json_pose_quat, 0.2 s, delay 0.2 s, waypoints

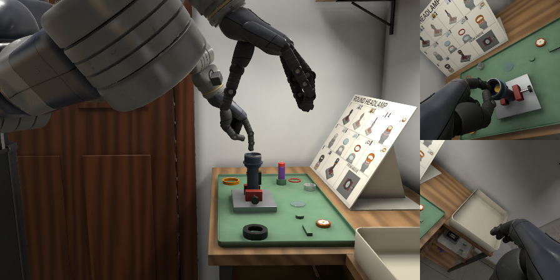R 433 -130 316, 0 0 -100, 100 0 0, 96, tips 15 -12 123, 21 106 124, 4 106 125, -13 107 122, -28 104 102. L 389 271 169, -18 2 -98, -94 -29 17, 0, tips 33 -78 94, 29 -110 121, 5 -40 64, -10 -37 59, -22 -37 55. Base. Camera 357 -712 372, -1 98 -19, 100 1 -2
{"right": {"position": [0.433, -0.130, 0.316], "rotation": [0.000, -0.707, -0.707, 0.001], "gripper": 0.096, "thumb": [0.015, -0.012, 0.123], "index": [0.021, 0.106, 0.124], "middle": [0.004, 0.106, 0.125], "ring": [-0.013, 0.107, 0.122], "little": [-0.028, 0.104, 0.102]}, "left": {"position": [0.389, 0.271, 0.169], "rotation": [0.046, 0.800, -0.593, -0.080], "gripper": 0.000, "thumb": [0.033, -0.078, 0.094], "index": [0.029, -0.110, 0.121], "middle": [0.005, -0.040, 0.064], "ring": [-0.010, -0.037, 0.059], "little": [-0.022, -0.037, 0.055]}, "base": [0.000, 0.000, 0.000]}

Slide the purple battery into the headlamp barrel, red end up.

{"right": {"position": [0.433, -0.131, 0.316]}, "left": {"position": [0.387, 0.271, 0.159], "rotation": [0.045, 0.799, -0.594, -0.077], "thumb": [0.032, -0.078, 0.094], "ring": [-0.010, -0.038, 0.058]}}
